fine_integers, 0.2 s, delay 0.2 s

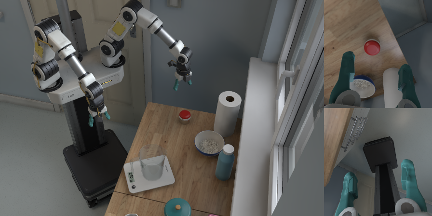R 398 -59 214, 0 0 -100, 0 -100 0, 72. L 403 403 221, 0 0 -100, 0 100 0, 72. Camera 1492 -376 1464, -59 35 -73, 51 86 0
39836,-5851,21407,31396,-4,-32,7200,40332,40339,22081,2,-31391,34,7200

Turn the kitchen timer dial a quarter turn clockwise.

39772,-5895,17277,31407,-3,-15,7200,40350,40387,18014,3,-31406,12,7200
